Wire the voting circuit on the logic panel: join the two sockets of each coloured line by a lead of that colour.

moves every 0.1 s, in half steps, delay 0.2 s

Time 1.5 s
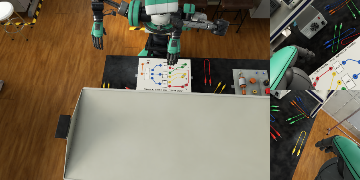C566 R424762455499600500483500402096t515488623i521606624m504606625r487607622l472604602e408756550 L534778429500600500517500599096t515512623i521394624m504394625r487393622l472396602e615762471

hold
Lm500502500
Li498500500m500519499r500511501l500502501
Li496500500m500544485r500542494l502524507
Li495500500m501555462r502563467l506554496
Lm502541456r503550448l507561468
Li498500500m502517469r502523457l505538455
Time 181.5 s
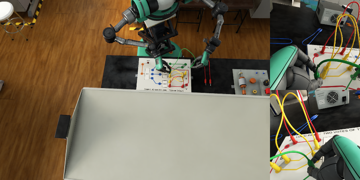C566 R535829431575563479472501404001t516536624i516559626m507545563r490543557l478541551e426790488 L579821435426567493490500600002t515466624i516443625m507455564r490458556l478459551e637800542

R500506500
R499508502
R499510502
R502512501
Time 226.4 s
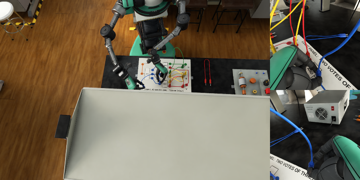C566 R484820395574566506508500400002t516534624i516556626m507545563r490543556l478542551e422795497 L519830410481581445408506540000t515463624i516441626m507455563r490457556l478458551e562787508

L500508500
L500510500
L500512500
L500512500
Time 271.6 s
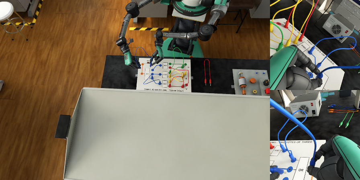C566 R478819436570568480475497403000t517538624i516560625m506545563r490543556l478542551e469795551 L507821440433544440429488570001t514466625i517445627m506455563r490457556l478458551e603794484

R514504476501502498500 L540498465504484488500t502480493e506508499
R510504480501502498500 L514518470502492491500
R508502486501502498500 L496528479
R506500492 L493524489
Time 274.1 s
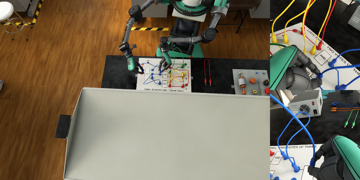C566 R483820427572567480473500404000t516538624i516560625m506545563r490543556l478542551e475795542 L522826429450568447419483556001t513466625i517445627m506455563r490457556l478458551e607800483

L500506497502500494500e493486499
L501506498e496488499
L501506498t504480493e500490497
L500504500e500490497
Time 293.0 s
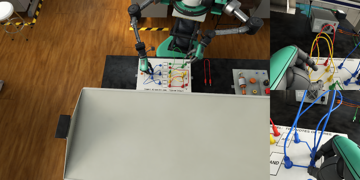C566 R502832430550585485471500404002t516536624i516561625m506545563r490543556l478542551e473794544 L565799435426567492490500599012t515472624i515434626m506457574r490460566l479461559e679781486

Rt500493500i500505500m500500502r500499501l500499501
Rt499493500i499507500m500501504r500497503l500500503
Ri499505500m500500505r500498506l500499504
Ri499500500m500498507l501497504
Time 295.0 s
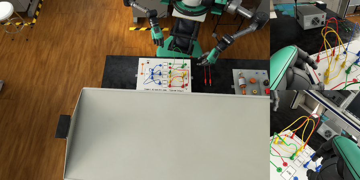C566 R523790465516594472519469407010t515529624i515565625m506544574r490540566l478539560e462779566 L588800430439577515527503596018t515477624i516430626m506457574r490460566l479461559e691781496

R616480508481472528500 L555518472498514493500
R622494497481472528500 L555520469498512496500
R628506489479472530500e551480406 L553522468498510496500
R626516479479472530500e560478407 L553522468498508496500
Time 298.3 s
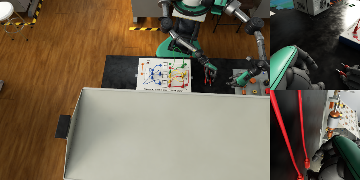C566 R612844414492555417600500490010t515529624i515565625m506543574r490540566l478539560e533799512 L639821402456585529556501583018t515477624i516430626m506457574r490460566l479461559e683786489

R500510500
hold
hold
hold
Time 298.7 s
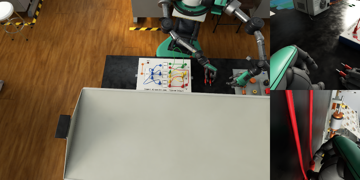C566 R613846414492555417600500490010t515529624i515564625m506543574r490540566l478539560e535801513 L639821402456585529556501583018t515477624i516430626m506457574r490460566l479461559e683786489

Rt500504500i500496500
hold
Ri501495500
R497502500500500500500t501503500i501494500
Rt500503501i501494500
Rt500503500i501493499
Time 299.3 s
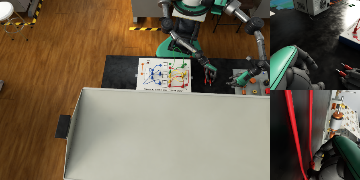C566 R613846414492555417600500491006t515532624i515563626m506543574r490540566l478539560e535801513 L639821402456585529556501583018t515477624i516430626m506457574r490460566l479461559e683786489

Rt500504500i501491499
Rt500501500i501494499
Rt501506498i502491497m500500499r500500499l501500499
Rt501511496i502487495m500500497r500500497l501500497
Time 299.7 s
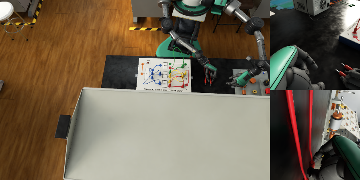C566 R613846414493554416600499491002t515535625i515560627m506543574r490540566l478539560e534802513 L639821402456585529556501583018t515477624i516430626m506457574r490460566l479461559e683786489

Rt502514495i503485494
Rt501513496m500500497r500500497l501500497
Rm500500497r500500497l501500497
Rm500500497r500500497
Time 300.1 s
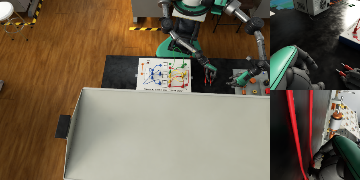C566 R613846414493554416600499491000t515536624i516558626m506543572r490540564l479539558e534802513 L639821402456585529556501583018t515477624i516430626m506457574r490460566l479461559e683786489

Rm500500497r500500497l500500498
R497502500m500500497r500500497l500500498
R497500500
Rm500500497r500501497l500501498
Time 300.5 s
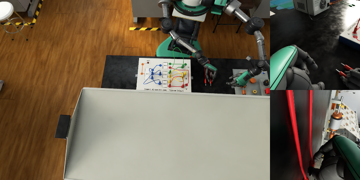C566 R613846414493554416600499491000t515536624i516559626m507544568r490540561l479539555e534802513 L639821402456585529556501583018t515477624i516430626m506457574r490460566l479461559e683786489

hold
hold
R498488499t502515495i503482493m500501498r500501499l500501499 L499500502
R497472500t502516494i503481492 L498502503
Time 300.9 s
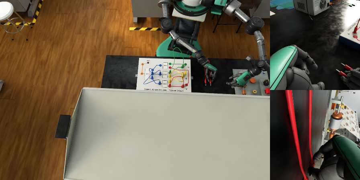C566 R613846414493555417600499491000t515536624i516558626m507544565r490540557l479540552e534802513 L639821402456585529556501583018t515477624i516430626m506457574r490460566l479461559e683786489

R496458502502504497500t502514495i502484494m500501498r500501499l500501499 L495502506
R492452507505508494500t502509497i500489496r499501499l500501499 L494502508
R485444509509518492500t502507498i500491497r499502499 L493504509
R479438514513524487500t502508498m500500501 L491506508
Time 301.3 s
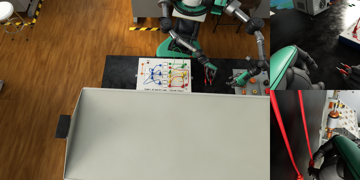C566 R612841414492555417599499489000t515536624i517558626m507545563r490541556l478541551e533799512 L639821402456585529556500583018t515477624i516430626m506457574r490460566l479461559e684786490

R476434517514528483500r500501500l501500501e474482497 L490506510
R474430517515532481500r500500501e474462495 L490506513
R474428517516532482500t501511497i501490497e478444493 L489506514
R474430517516532482500t501509497i501492497e481444495 L488508516
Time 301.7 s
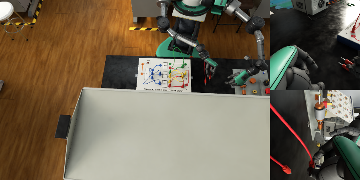C566 R608829417485563424596491474002t516535624i516558626m507545563r490543556l478542551e527797512 L637822404456585529556501583018t515477624i516430626m506457574r490460566l479461559e685787491

R472430516516532482500e484440498 L485508516502500501500
R474430517516532482500i501491497e486432499 L484510518
R474430517516532482500e489432501 L484510518
R472432516516532482500e492436504 L484512520
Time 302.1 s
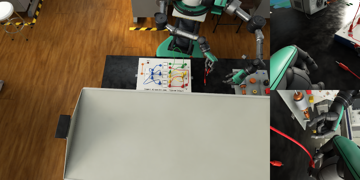C566 R602815421478573436586483451001t515535624i516558626m507545563r490543557l479542552e523785511 L634824407456585529556500583018t515477624i516430626m506457574r490460566l479461559e688787493

R472430516516532482500t501508498e494436508 L484510520
R471430518516532482500e494436511 L480512522
R471430518516532482500e499438512 L480510522
R470430515515532484500e500438516 L480512522
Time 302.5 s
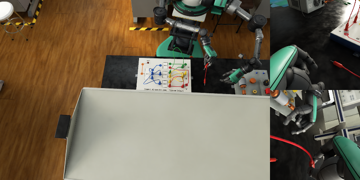C566 R597801425475583450569479431002t515535624i516558626m507545564r490543557l479542552e521771511 L631826411456585530556500583018t515477624i516430626m506457574r490460566l479461559e690787496

R470430515515530484500e502438517 L481512521
R471430518516530482500e502452514 L482510519
R471432518516532482500e508452516 L482510519
R472428516516532482500e510450520 L484508518
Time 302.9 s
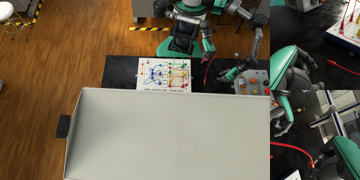C566 R590786429477591465549480415002t515535624i516558626m507545564r490543557l479542552e521758514 L627829416456585529556500583018t515477624i516430626m506457574r490460566l479461559e692787498

R469432516516532482500e511456519 L488512519501502498500
R469430516516532482500e514454521 L489506514
R469432516516532482500e514460521 L487506513
R471430518515532481500e518466516 L487506513
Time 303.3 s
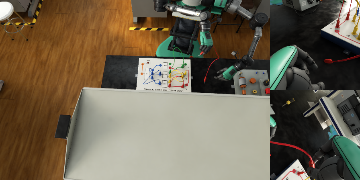C566 R585772433484597481526485405002t515535624i516558626m507545564r490543557l479542552e522749518 L623831419457585530557500582018t515477624i516430626m506457574r490460566l479461559e694787500

R471432518514530483500 L490506513
R472444516515528484500 L493504509
R479484511511522489500e504488508 L493504509
R487524507508514493500e486500502 L492504507
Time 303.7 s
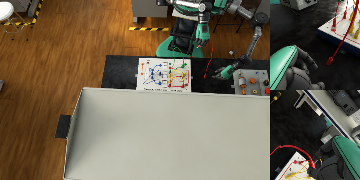C566 R579757438495600494502494400002t515535624i516558626m507545564r490543557l479542552e525741522 L621833422457585530557500582018t515477624i516430626m506457574r490460566l479461559e694787500

R492542504e476508499 L493504505
R497538500 L496502505
R500520500
hold
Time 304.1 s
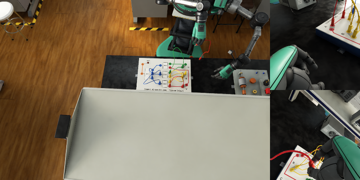C566 R576759440501600501491501400002t515535624i516558626m507545564r490543557l479542552e524741522 L619834423457585530557500582018t515477624i516430626m506457574r490460566l479461559e695788501

hold
hold
hold
hold
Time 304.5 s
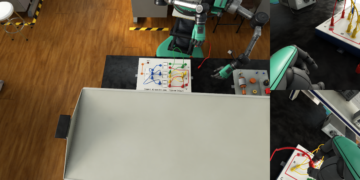C566 R576762440501600501491501400002t515535624i516558626m507545564r490543557l479542552e522742522 L619834424457585530557500582018t515477624i516430626m506457574r490460566l479461559e695787501

hold
hold
hold
hold
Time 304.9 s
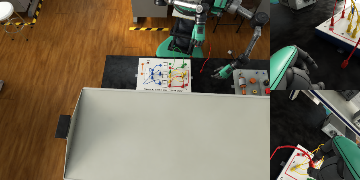C566 R576762440501600501491501400002t515535624i516558626m507545564r490543557l479542552e522742522 L619834424457585530557500582018t515477624i516430626m506457574r490460566l479461559e695787501

L489502504
L477504510498500503500
L465510516495500503500
L458512518493498505500
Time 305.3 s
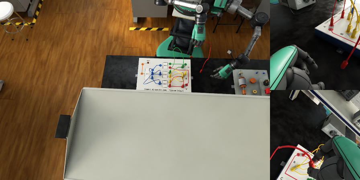C566 R576762440501600501491501400002t515535624i516558626m507545564r490543557l479542552e522742522 L618834424457585530557500582018t515477624i516430626m506457574r490460566l479461559e695788501

L450514522493500505500
L449514523493500505500
L453510524495500503500
L461504523e498494496
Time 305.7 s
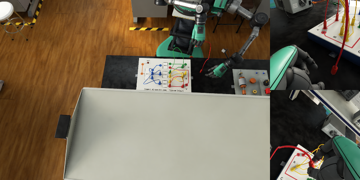C566 R576762440501600501491501400002t515535624i516558626m507545564r490543557l479542552e522742522 L609837428454585526557506582018t515477624i516430626m506457574r490460566l479461559e695789501

L468500521
L476498517
L487500510
hold
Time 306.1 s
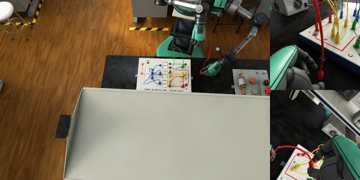C566 R576762440501600501491501400002t515535624i516558626m507545564r490543557l479542552e522742522 L601838432453585524557508582018t515477624i516430626m506457574r490460566l479461559e694788500

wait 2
L500498500t500495500i499505500
Rt500509497i501492498
L501498498i500506500
Lt500496500i501506500
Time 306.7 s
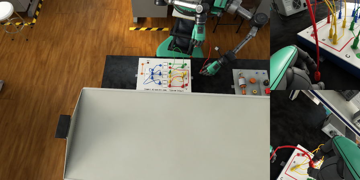C566 R576762440501600501491501400002t515535624i516558626m507545564r490543557l479542552e522742522 L600838433453585524557508582017t515476624i515431626m506457574r490460566l479461559e694788500

Li501506500
Lt500497500i501506500
Lt500497500i500506500
Lt500497500i500506500
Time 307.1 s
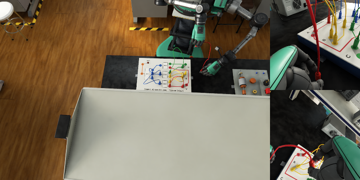C566 R576762440501600501491501400001t515536624i516559626m507545564r490543557l479542552e522742522 L600838433453585524557508582008t515470624i516438626m506457574r490460566l479461559e694788500

Lt500496500i501506500
Lt500497499i501505498
Lt501490497i502511495m500500498r500500498l500499498
Lt502484494i503516492m500500497r500500497l501500497
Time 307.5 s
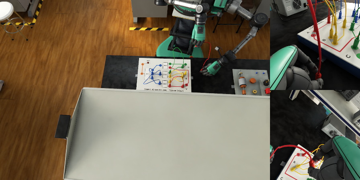C566 R576762440501600501491501400001t515536624i516559626m507545564r490543557l479542552e522742522 L600838433453585524557508582003t515468625i516443627m506457574r490460566l479461559e694788500

Rt502508498i502490497 Lt502483494m500500497r500500497l501499497
Lt501483495i502516494m500500497r500500497l501499497
Lm500500497r500500497
Lm500500497r500500497l500500498
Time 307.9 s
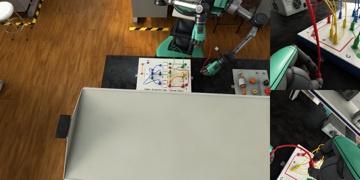C566 R576762439501600501491501400001t515536624i516559626m507545564r490543557l479542552e522742522 L600838433453585524557508582001t515467624i518445625m506457571r490460563l479461557e694788500

Lt502484495i503517493m500500497r500500497l500500498
hold
Lm500500497r500499497l500499498
hold
Lm500500497l500499498
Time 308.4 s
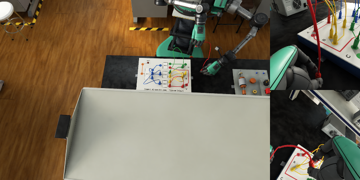C566 R576762440501600501491501400001t515536624i516559626m507545564r490543557l479542552e522742522 L600838433453585524557508582001t515467624i516445626m506456567r490460559l479460553e694788500

hold
Lm500499498r499499499l500499499
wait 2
R483496505498500493500 L499490502r500498499
R461490510497500488500 L499480502
R431486517497500478500t501509497 L496468502
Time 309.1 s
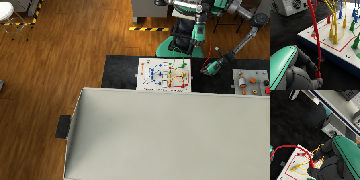C566 R576762440501600501491501400001t515536624i516559626m507545564r490543557l479542552e522742522 L600838433453585524557508582002t515467624i516445626m506455563r490458556l478458551e694788500

R411486522496498469500t501508498 L492462504500498500500
R390500520496498466500t501509497e374536543 L476462511502492501500
R380520517498498468500e379548550 L460466519502486501500
R383548507499500476500t501508498e399556548 L443470527502480501500
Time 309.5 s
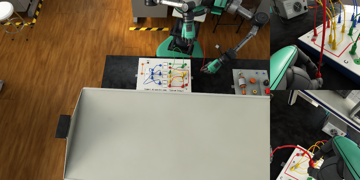C566 R561760443518598497492499400001t515536624i516559626m507545564r490543557l479542552e505745526 L599831433452585524556508583002t515467624i516445626m506455563r490457556l478458551e695787500

R393572497501500486500 L435472530503476500500
R403588494503500490500 L431474532503476502500
R408590497502500491500 L430472531501478506500
R414596509502502491500 L431474532500482510500
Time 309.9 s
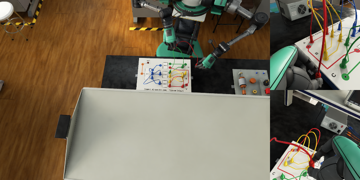C566 R538771444533594497492499400001t515536624i516559626m507545564r490543557l479542552e483756536 L586825438449584517543507590002t515467624i516445626m506455563r490457556l478458551e693786499

R420600524503504490500e449556554 L437474532497482513500
R429604535503504490500e453550562 L459480523499478514500
R443604539503504487500e459548565 L479484514503476512500
R485602519500502480500e476550540 L495494506506474512500
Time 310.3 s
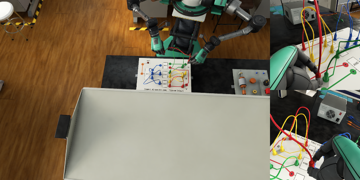C566 R521792447540592498490502401001t515536624i516559626m507545564r490543557l479542552e472769545 L573820444441580509529511595002t515467624i516445626m506455563r490457556l478458551e688786494

R527594491497498475500e495550506 L502502504509474512500
R560568466494496475500e512540471 L507508501510476513500
R576546455493496479500t501510497i501489497e522530456 L509512502510476513500
R571538465496498486500t502512496i502487496r500500499 L509514502509478512500
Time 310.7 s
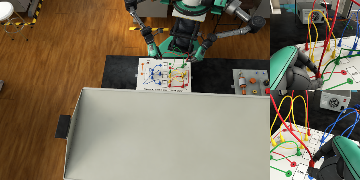C566 R520812449553585497490502400001t515536624i516558626m507545564r490543557l479542552e467779553 L571818445433574500510509599002t515467624i516445626m506455563r490457556l478458551e688788493

R555540479496500492500t502514495i502486495m500500499l500500499 L506508502507480511500
R536540490498500496500t502515495i502484494 L503506502507484508500
R525534497t501510497i501489496 L503504502506490505500
R513522500t501508497i501491497 L502502501
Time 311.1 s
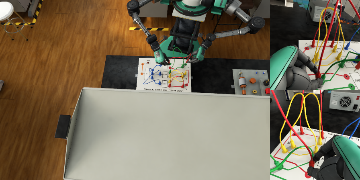C566 R534821442560580496492500400001t516536624i516558626m507545563r490543556l478542551e471785546 L573820445427568494494503600002t515467624i516445626m506455563r490457556l478458551e688790494

hold
Rm500500501l500500501
hold
hold
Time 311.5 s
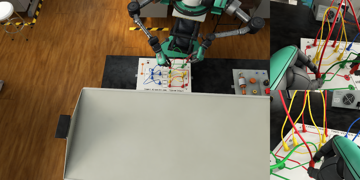C566 R536825442561579496492500400001t515535624i516558626m507545563r490543556l478542551e472787544 L573821445426567493491500600002t515467624i516445626m506455563r490457556l478458551e688791494

L500500500
R502500501499500502500
R502502501498500503500
R500504503496500505500
R500506503495500506500
R500506503492500507500
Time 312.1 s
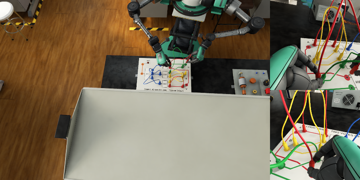C566 R536825442560580495492499400001t515535624i516558626m507545564r490543556l478542551e472787544 L573821445426567493491501600002t515467624i516445626m506455563r490457556l478458551e688791494

R502506501493500505500
R502506501496500505500
R500506500
R500506500
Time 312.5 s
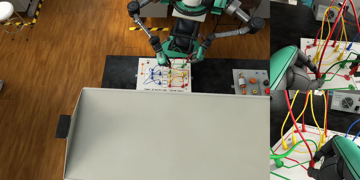C566 R536826442556582491492495400001t515535624i516558626m507545564r490543556l478542551e471787545 L573821445426567493491501600002t515467624i516445626m506455563r490457556l478458551e688791494

R500506500
R502506501
R502506501
R500506500
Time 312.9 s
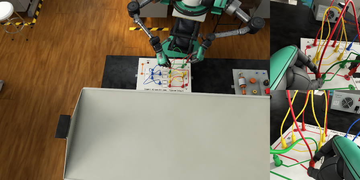C566 R536828442555583491493494400001t515535624i516558626m507545564r490543556l478542551e471788545 L573821445426567493491501600002t515467624i516445626m506455563r490457556l478458551e688791494

R500504500
R499504502
R499506502
R500506500
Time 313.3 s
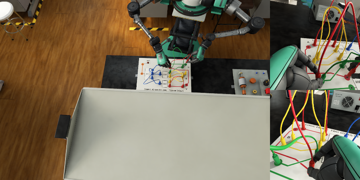C566 R536829442555583491492494400001t516535624i516558626m507545564r490543556l478542551e471788545 L573821445426567493491501600002t515467624i516445626m506455563r490457556l478458551e688791494

Rt501510497i502489496
Rt500512497i502488496m500500499l501500500
Rt500513496i502486495
Rt501515495i503485494
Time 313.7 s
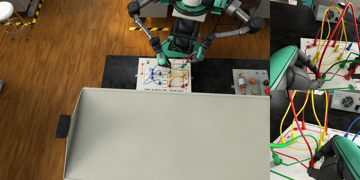C566 R536829442555583491492494400001t516535624i516558626m507545564r490543556l478542551e471788545 L573821445426567493491501600002t515467624i516445626m506455563r490457556l478458551e688791494

Rt502524490i505476489m500500501
R500504500t503533484i507467482
Rt503533483i507467482
R500504500m500500499
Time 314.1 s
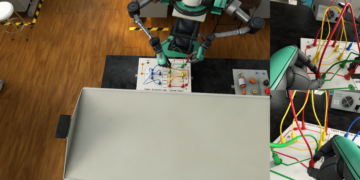C566 R536830442555583491492494400000t516536624i516557626m507545563r490543556l478542551e471788545 L573821445426567493491501600002t515467624i516445626m506455563r490457556l478458551e688791494

R500506500i507466482
R500510500t503532484
R500514500
R499516502
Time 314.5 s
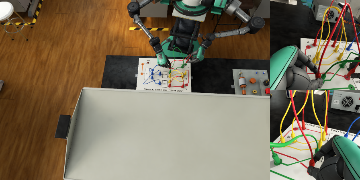C566 R536830442555583491492494400000t516537624i516558626m507545563r490543556l478542551e471789545 L573821445426567493491501600002t515467624i516445626m506455563r490457556l478458551e688791494

R499514502
R499516502
R499518502
R499522502
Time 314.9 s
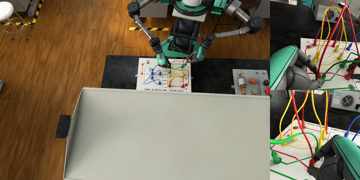C566 R536831442556583490492494400000t516537623i516558626m507545563r490543556l478542551e471789545 L573821445426567493491501600002t515467624i516445626m506455563r490457556l478458551e688791494

R499524502e501500498
R499526502
R499528502
hold
